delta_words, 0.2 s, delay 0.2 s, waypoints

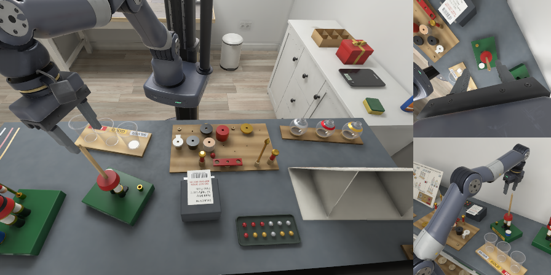R -249 344 261, 14 99 -8, -29 -4 -96, 60. Base. Camera 667, 3 79 61, 100 -3 0

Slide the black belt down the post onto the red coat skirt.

R right 45 down 19 away 47 tipnear 7 ccw 15 tipleft 5 B500500500
